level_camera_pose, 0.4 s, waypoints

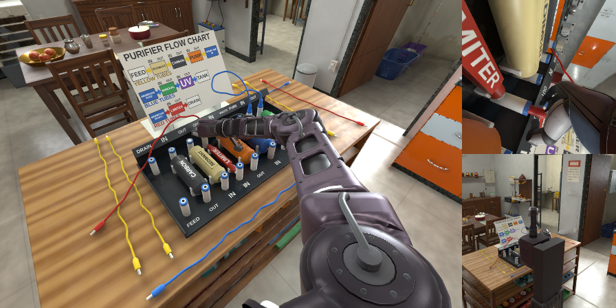R -108 519 637, -31 47 83, -94 -5 -33, 17, tips 14 19 90, 14 60 92, 5 37 61, -8 34 53, -18 33 48. Base. Head -41 46. Camera 616, 0 72 70, 100 0 0
R473630409469547583406495467017t500500500i500500500m500500500r500500500l500500500 B500500500 E500500

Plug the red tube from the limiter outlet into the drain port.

R475625401469547583406495467017i499499500m500500501r500500502l500500502
